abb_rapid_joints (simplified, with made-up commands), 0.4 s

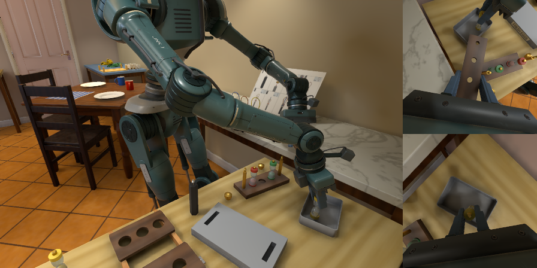R joints 52 15 -77 51 -122 48 3, 588 -99 65, 30 19 -93, 58 -82 2, 22. L joints 48 35 -74 87 -116 52 -16, 494 93 131, 21 -41 -89, -89 -46 0, 40. Torso joints 464. Base. Camera 550 -672 483, -46 79 -41, 86 51 -1
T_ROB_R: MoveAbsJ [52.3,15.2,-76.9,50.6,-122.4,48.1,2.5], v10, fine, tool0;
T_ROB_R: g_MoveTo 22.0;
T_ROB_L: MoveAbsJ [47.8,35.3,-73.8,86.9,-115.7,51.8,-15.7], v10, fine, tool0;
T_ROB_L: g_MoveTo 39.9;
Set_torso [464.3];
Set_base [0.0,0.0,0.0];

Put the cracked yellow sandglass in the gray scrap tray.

T_ROB_R: g_MoveTo 42.2;
T_ROB_L: g_MoveTo 30.0;
